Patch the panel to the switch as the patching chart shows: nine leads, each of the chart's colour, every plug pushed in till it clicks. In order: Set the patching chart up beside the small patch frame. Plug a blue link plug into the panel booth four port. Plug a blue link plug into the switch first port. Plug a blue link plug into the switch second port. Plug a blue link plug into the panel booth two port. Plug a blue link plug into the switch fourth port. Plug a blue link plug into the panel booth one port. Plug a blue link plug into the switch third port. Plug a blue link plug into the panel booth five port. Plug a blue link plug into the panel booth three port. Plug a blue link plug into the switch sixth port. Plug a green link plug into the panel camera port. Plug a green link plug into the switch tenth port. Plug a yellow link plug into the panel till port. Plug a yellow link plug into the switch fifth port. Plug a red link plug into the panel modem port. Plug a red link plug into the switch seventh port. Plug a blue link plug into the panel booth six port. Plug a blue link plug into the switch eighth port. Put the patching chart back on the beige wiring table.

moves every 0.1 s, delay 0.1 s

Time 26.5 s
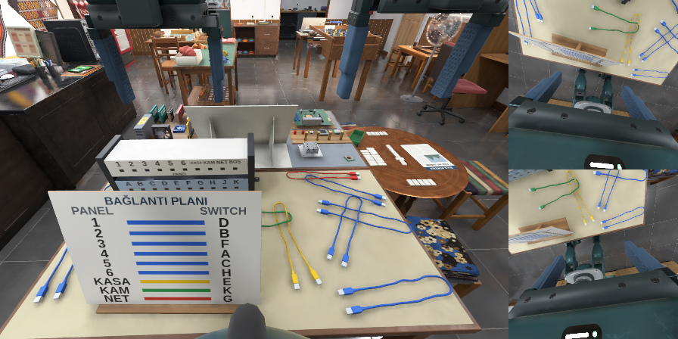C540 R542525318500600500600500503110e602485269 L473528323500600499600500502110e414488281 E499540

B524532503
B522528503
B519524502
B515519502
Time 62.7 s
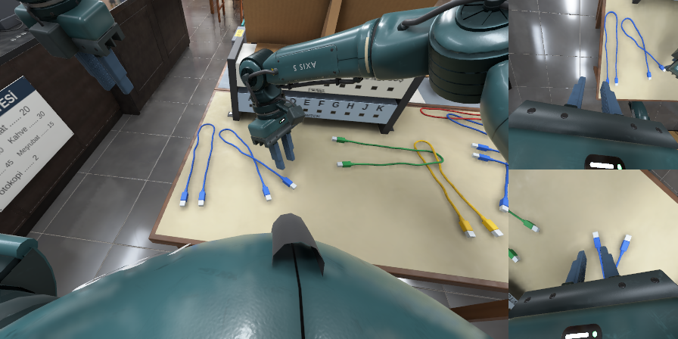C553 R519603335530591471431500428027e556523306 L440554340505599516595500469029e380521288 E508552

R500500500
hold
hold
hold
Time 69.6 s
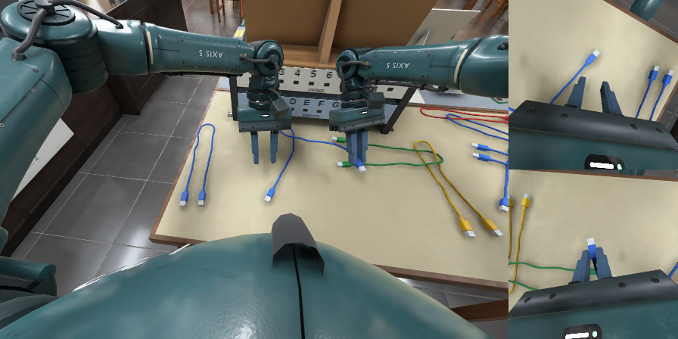C553 R562601335515581444404499473013e583529303 L507599334501591459400500499029e442531324 E508552

L512505477500525500500
L506515480500516500500
L501517487499508500500
L499512493
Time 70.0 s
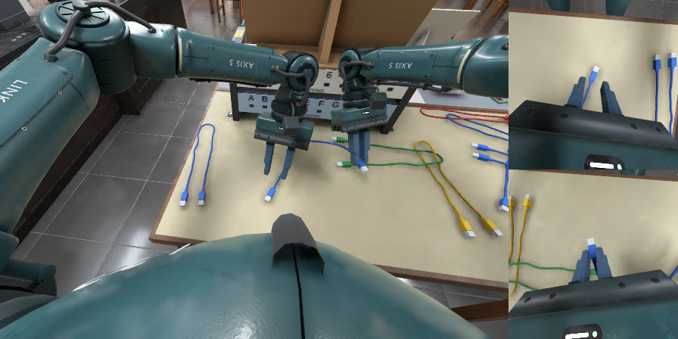C553 R562601335515581444404499473013e583529303 L512599325487591462406500533029e451531324 E508552

L499506498
hold
hold
L500500500
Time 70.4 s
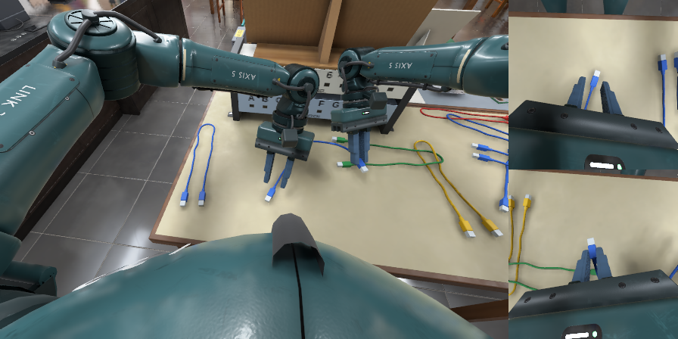C553 R562601335515581444404499473013e584529302 L512604323485591461407500537029e451533324 E508552

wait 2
L500503502497502501500
L500506504494504503497
L500509505490506505500
L499511505489507506500
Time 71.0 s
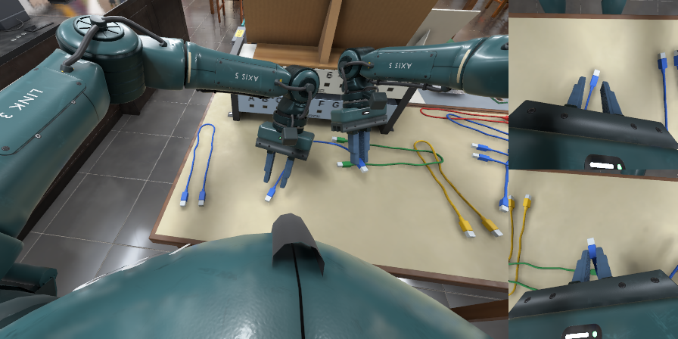C553 R562601335516581444404500473013e584529302 L512605323482589458408500539028e454535324 E508552

L498514502491506505500
L497517498495504503500
L497516496
L498511497
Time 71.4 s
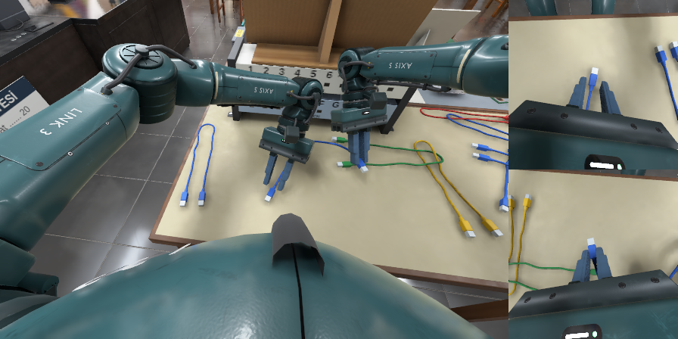C553 R562601335516581444404499473013e583529302 L511610324473581449412500547026e462542322 E508552

L499505499500500500500
hold
hold
L500500499500500500474
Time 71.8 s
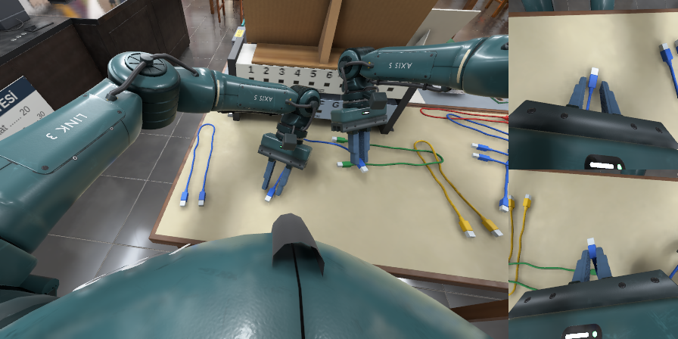C553 R562601335515581444404499473013e584529302 L511613324472581448412500547026e462544322 E508552

hold
L500500500
hold
hold
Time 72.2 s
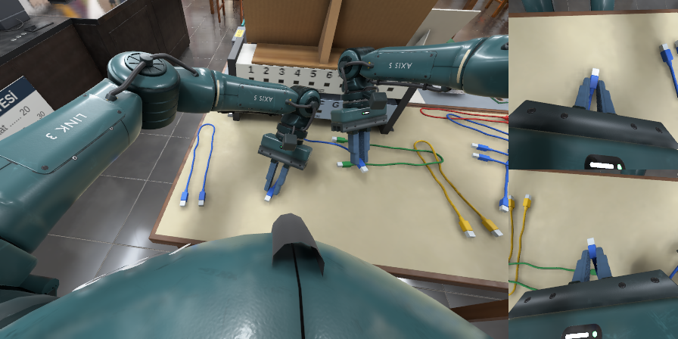C553 R562601335515581444404499473013e584529302 L511613323472581448412500547013e462544322 E508552

hold
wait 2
L500487500
L499472500500501500500
L495464502500507500500
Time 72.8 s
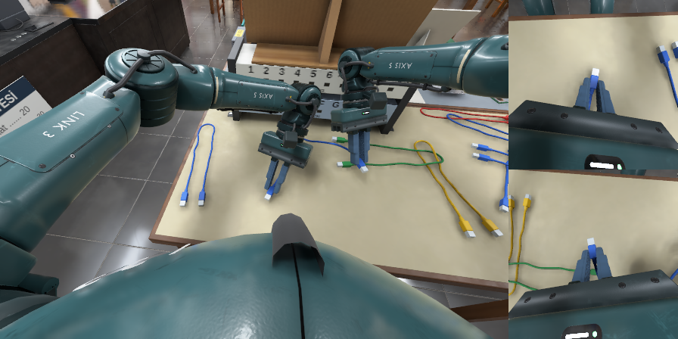C553 R562601335515581443404499473013e584529302 L511610323472581449412500547013e462543322 E508552

L490465503500514500500
L486476504500521500500
L484489504500524501500
L484497504499525501500e503486498
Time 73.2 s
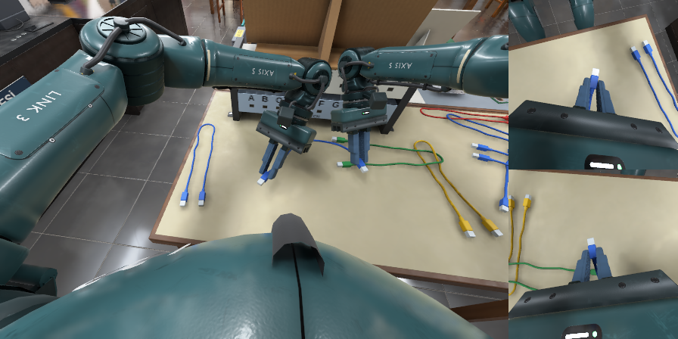C553 R562601335515581444404499473013e584529302 L506598325462582457425500566013e460534323 E508552

R500499500500499500500e498496500 L484498505500526500500e502480498
R501492499500495500500 L483498505500526500500e500483499
R502486498500490500500 L483498505500525500500e496488500
R505486497500483499500 L484498505500525500500e494489500
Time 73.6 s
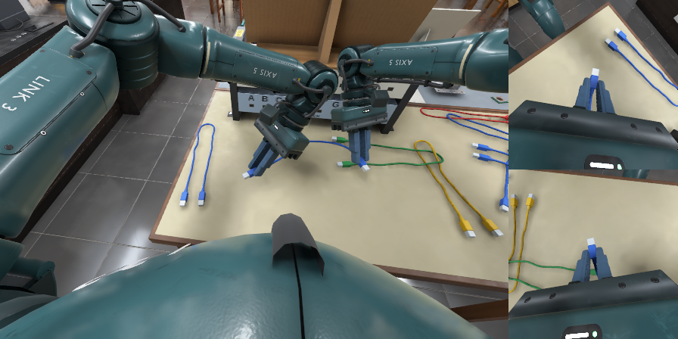C553 R563599335518581444405499468013e583527302 L499597327448581473454500589013e460528322 E508552

R506488496500477499500 L485498506500525501500
R506489495500475500500 L484498506500525501500
R506489495500475500500 L485498506500525500500
R506490496499475500500 L487498508500525500500
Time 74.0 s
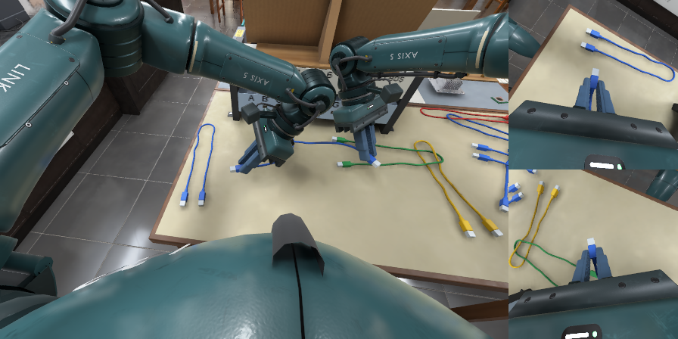C553 R565594333536581454421500439013e584521301 L493597329442581494489500599013e457524322 E508552

R506490496499474500500 L490498510500525500500
R506490495500474500500 L494498514500525500500
R505489495500475500500 L498498517500525500500
R505490496499475500500 L501497521501526501500
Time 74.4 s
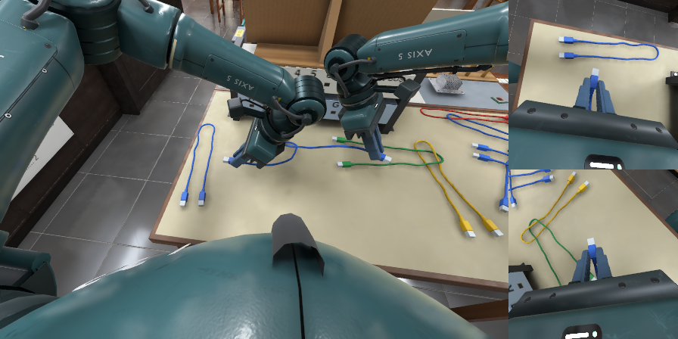C553 R568590331550581470449500414013e587514298 L489596334443581515526500597013e453520322 E508552

R505490496499475500500 L503497523501526501500
R505490496500475500500 L504498523500525500500
R504490497500475500500e510484488 L504498523500525500500e487498500
R500491501499475500500e507485489 L504498523501525500500
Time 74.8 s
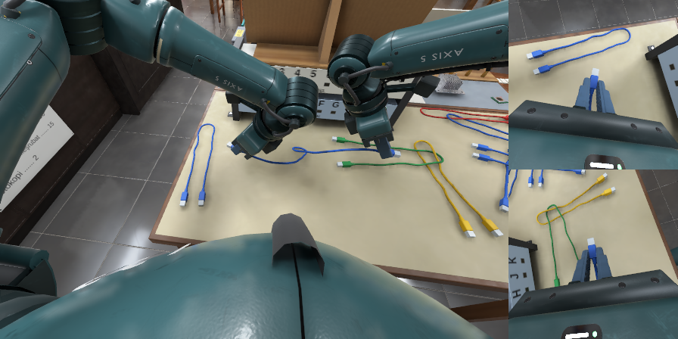C553 R570586330558581491484500401013e591508294 L490595344452581535559500581013e450517321 E508552

R496491506499475500500 L505498522501525500500
R491491512500475500500 L505498523500525500500
R488491516500474500500 L505498523500526500500
R485492518500474500500 L504497522500526500500
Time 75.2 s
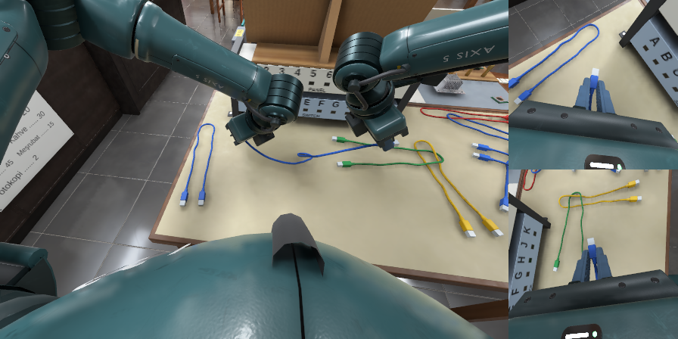C553 R567581333558581512521500402013e593503290 L492594353468581550584500554013e445515321 E508552

R484492519500474500500 L504497522501526500500
R484491519500475500500 L505498522501525500500
R484492519500474500500 L505499522500525500500
R484492519500474500500 L504499523500525501500
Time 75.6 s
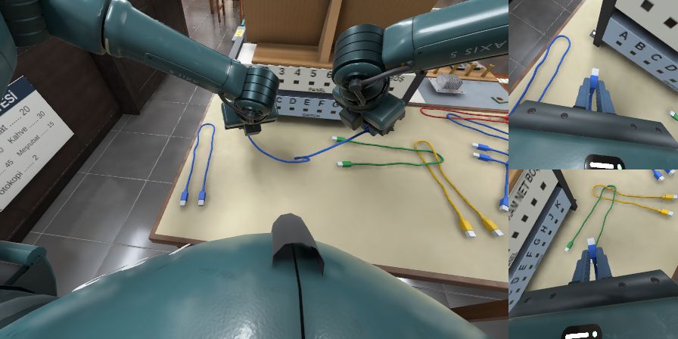C553 R561578341550581532555499417013e593501289 L495593362489580559598500519013e436514321 E508552

R483492519501474500500e504495495 L504501524501524500500
R483492519501475500500 L505508527501519500500
R484492518500475500500 L505516528500512500500
R484492519500474500500 L504516522500506500500
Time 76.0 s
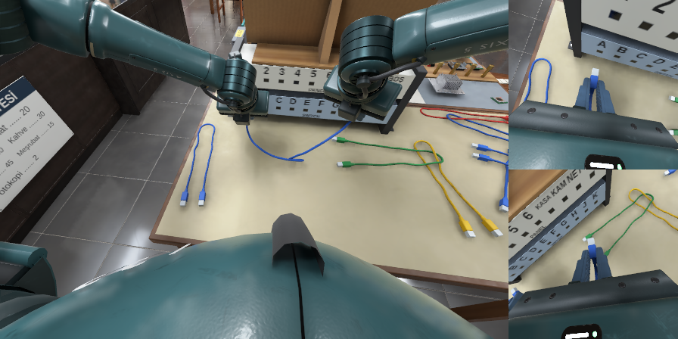C553 R554575349535580549582499443013e595500288 L497595373507580560599500489013e430516320 E508552

R483492518500474501500 L502511513
R484493516500477500500
R487494513500481500500 L500502501500500500500
R491496510500486500500
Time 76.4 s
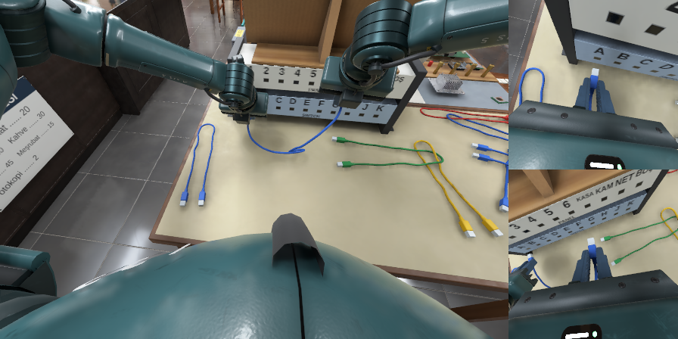C553 R547572356516580557597499475013e598501286 L497599378509580560599500485013e431520321 E508552

R495497505500492501500
R498499502500496500500
hold
R500500500500500500500
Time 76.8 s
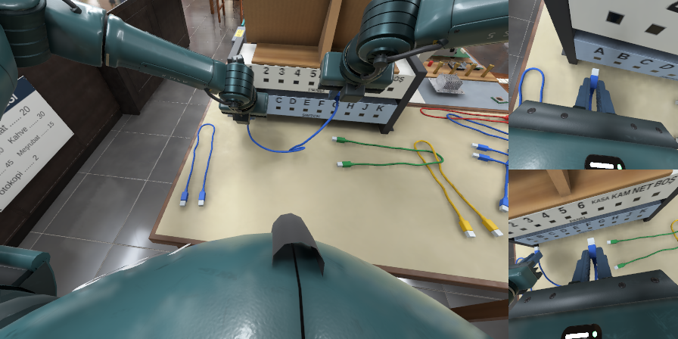C553 R545570358509580559599499486013e599502285 L497599378509580559599500485013e431520321 E508552

R500500500
L500500501
L501499506499500500500
L502499512498499500500
L502499514498499500500
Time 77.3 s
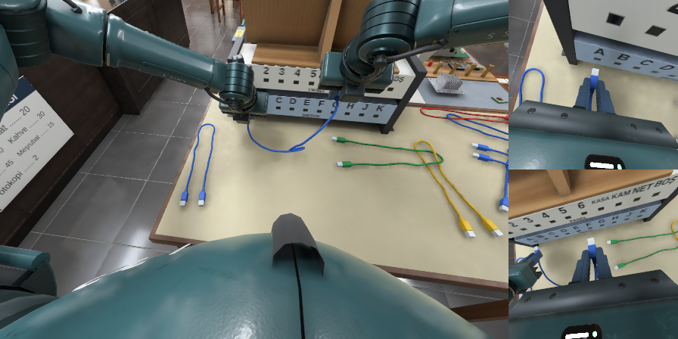C553 R545570358509580559599500486013e599502285 L498599379509580559599500485013e431520322 E508552

L502500513
L501499511499500500500
L501500509
L501500508
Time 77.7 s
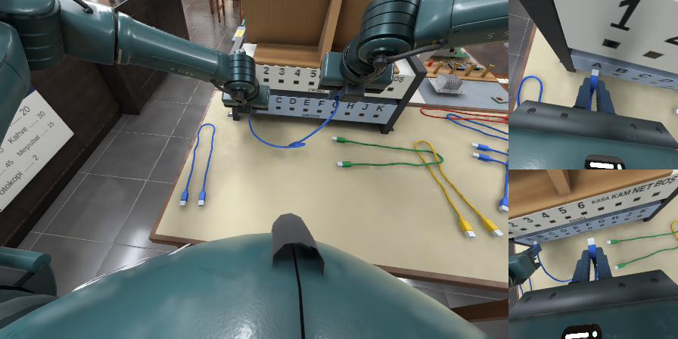C553 R545571358509580559599500486013e599502285 L498599384508582557599500486013e434522322 E508552

hold
hold
L501500506
L502499508
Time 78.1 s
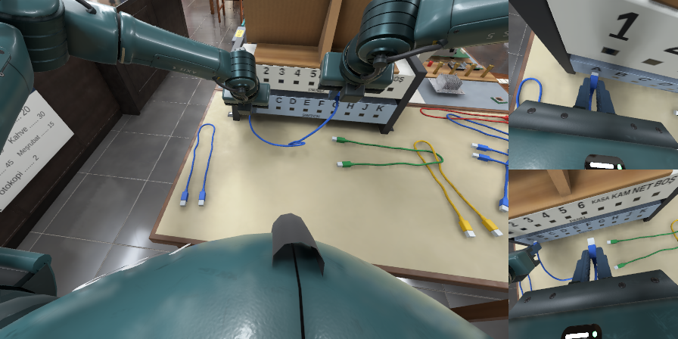C553 R545570358509580559599500486013e599502286 L499599385508582556599499486013e435522322 E508552

L502499510
L502500512
L502500511
hold
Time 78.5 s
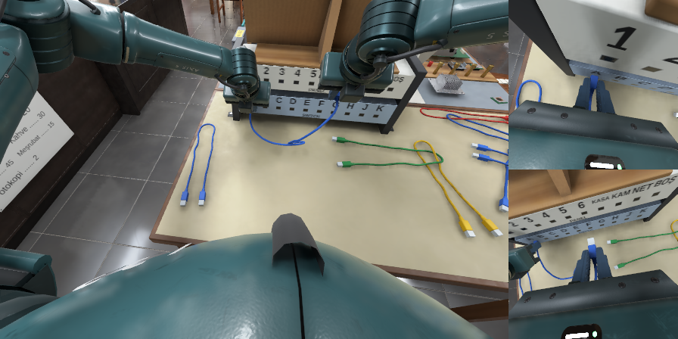C552 R545570358509580559599500486013e600502286 L499599387508583555599500486013e436523323 E508552

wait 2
L501499505
L501499501
L501499500
L501499499
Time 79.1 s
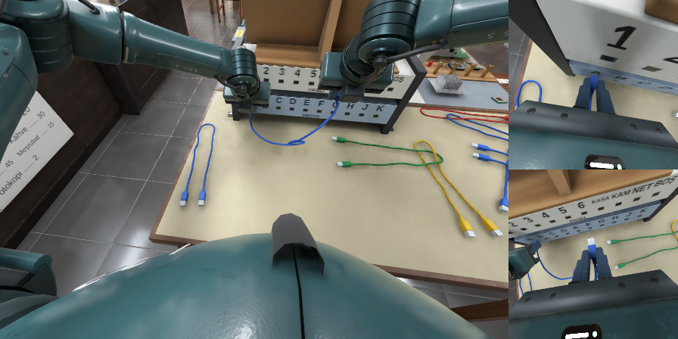C553 R545571358509580559599500486013e599502285 L499599387508583556599500487013e435522322 E508552

hold
L501499501
hold
hold
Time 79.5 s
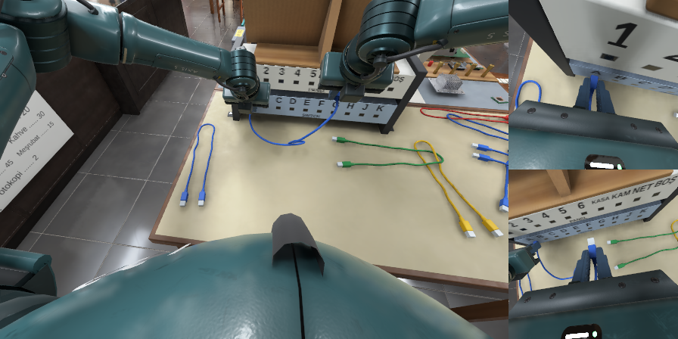C553 R545571358509580559599500486013e599502285 L499599387508582557599500486013e435522322 E508552

hold
L501499501501500500510
L501499501501500500506
hold
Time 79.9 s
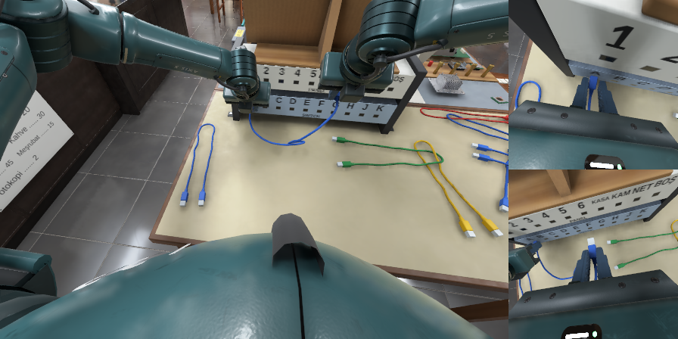C553 R545570358509580559599500486013e599502285 L499599387508582557599500486019e435522322 E508552

hold
L499495495500500500504
L498486488
L494476479499500500504
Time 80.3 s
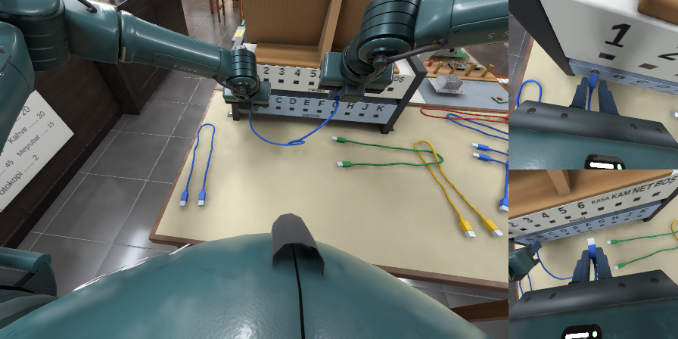C553 R545571358509580559599500486013e599502285 L499597385508582557599500486023e435522322 E508552

L489471470498501500500e479473489
R493500503 L479470466496502501504
R482501510e482498511 L468471467493503502500
R468502518 L460472470491503502500
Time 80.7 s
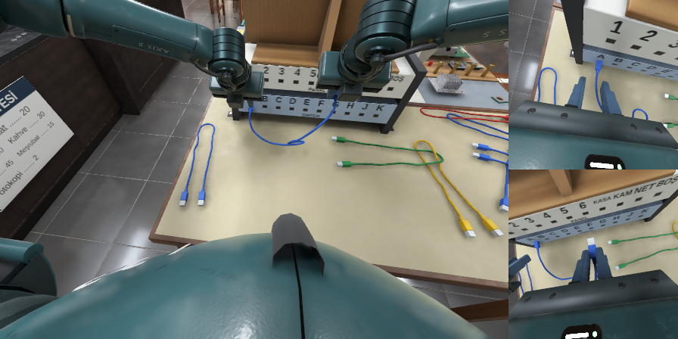C553 R543570359509580559599500486013e598502286 L492585373509584554599500484028e426512318 E508552

R458503524501500500500 L456473472490503502500
R463507527 L456474473490504502500
R477516530 L456473473490504502500
R491518526 L456473473490504503503
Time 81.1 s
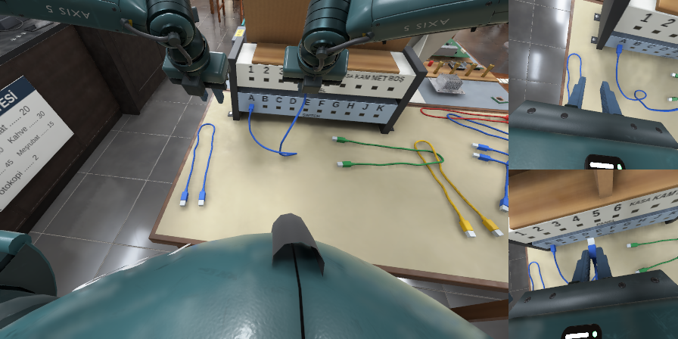C553 R528573369509580559599500485013e584504295 L475574361509590542598500479028e407506308 E508552

R499514518 L456473473490504503500
R501507509 L456473472489504503500
R501503503 L456473472489504503500e471502469
L458475473490504503500
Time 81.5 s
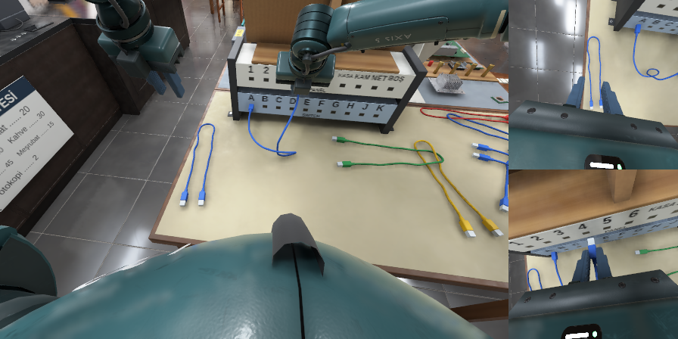C553 R527578376509580559599500485013e579509299 L456562350508595529596500473031e391506295 E508552

L463478476491503503500
L471483481493502502500
L481488488495501502500
L489494494497501501500
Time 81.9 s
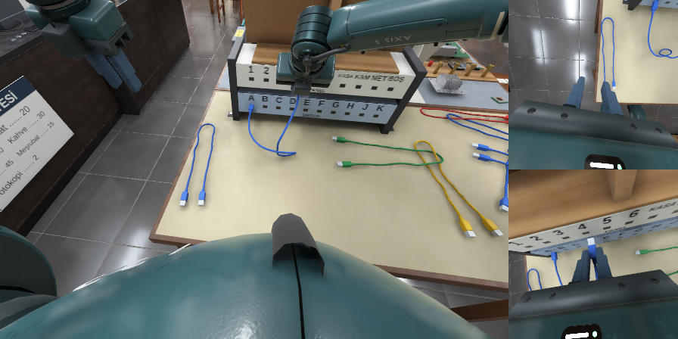C553 R527579376509580559599500485013e579510299 L442554341506598518595500469031e382509284 E508552

hold
hold
L500500500
hold
R499501503501500500500
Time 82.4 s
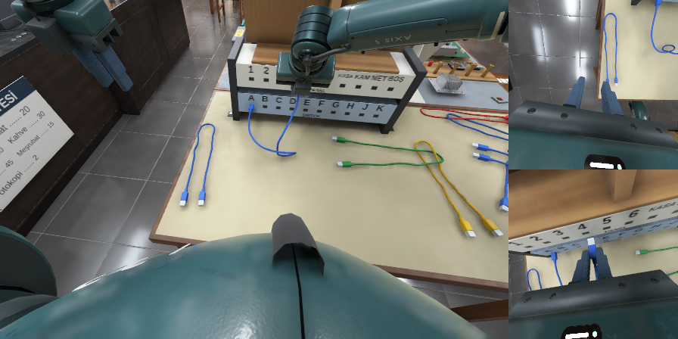C553 R527579376509580559599500485013e579510299 L441553340506598517595500468031e381509283 E508552

R498502509503500500500
R498502513503500500500
R499501513502500500500
R500500512502500500500
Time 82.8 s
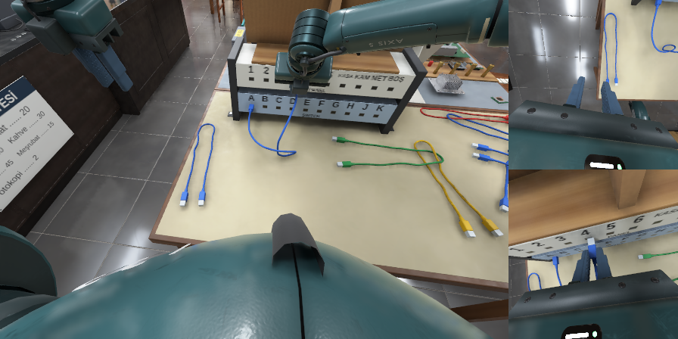C553 R527579379509578561599501485013e578511300 L441553340506598517595500468031e381509283 E508552

R501500514502499500500
R502500516
hold
hold
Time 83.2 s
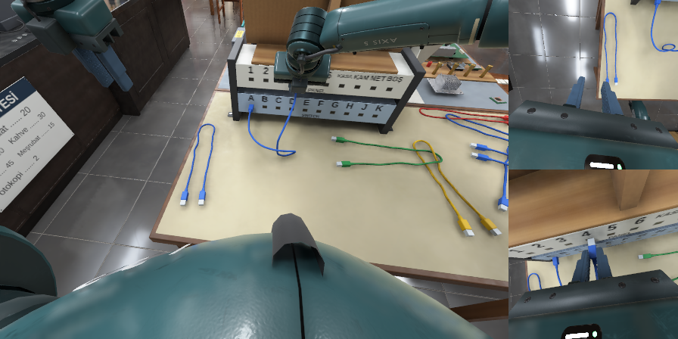C552 R526579381509579560599500485014e576512302 L441553340506598517595500468031e381510284 E508552

hold
hold
R500500507504499500500
R500499503505499500500
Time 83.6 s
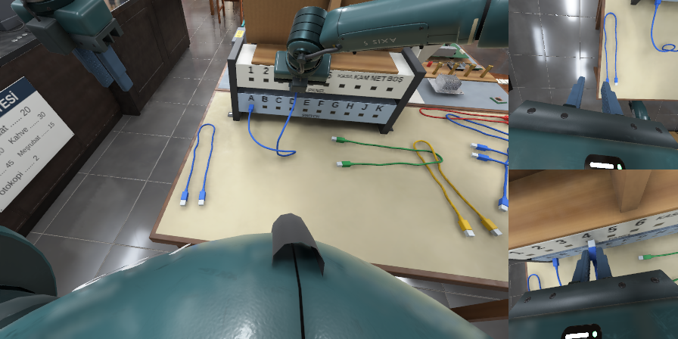C552 R527579381509579560599500485013e576512302 L441553340506598517595500468031e381510284 E508552

R499499502
R499498503
R499498507
R500498510
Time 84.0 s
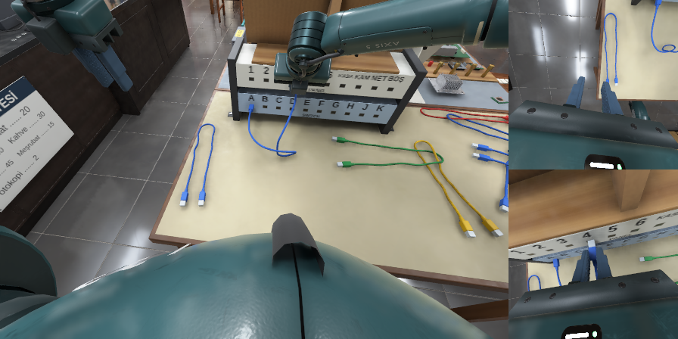C553 R526579380509577563599501485013e577512301 L441553340506598517595500468031e381509283 E508552

hold
R501498510503499500500
hold
hold
R500499505
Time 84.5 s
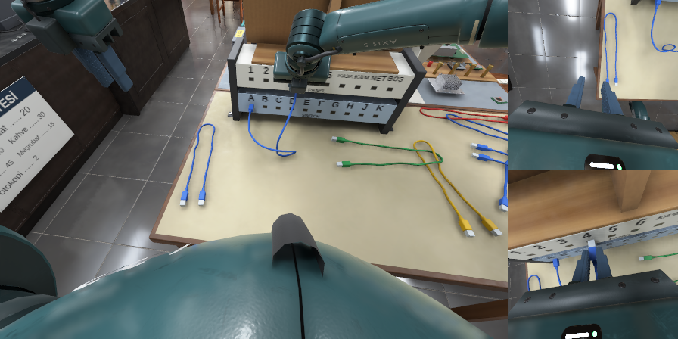C552 R526579381509578562599500485013e576512302 L441553340506598517595500468031e381509284 E508552

R500499501
R500498501
R500497503
R500497507
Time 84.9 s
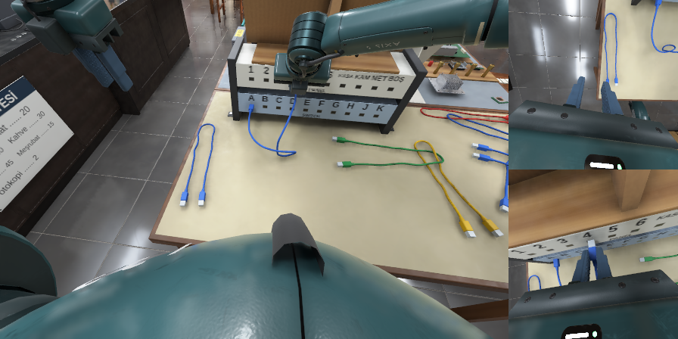C553 R526579380509577564599501486013e577511301 L441553340506598517595500468031e381509283 E508552

R501498509
hold
R502497505
hold
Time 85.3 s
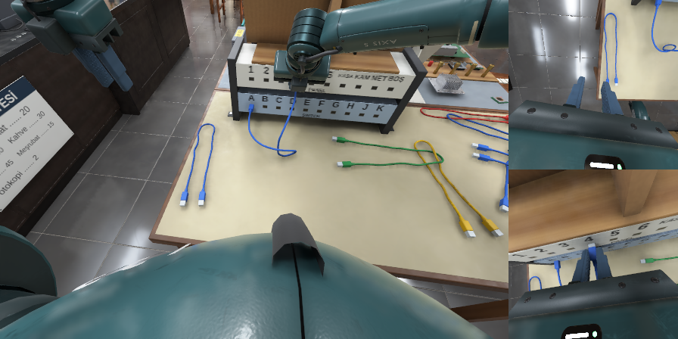C553 R526579382509577563599501486013e577512301 L441553340506598517595500468031e381509283 E508552

hold
R501498506
R502499509
R502499511
R502500512
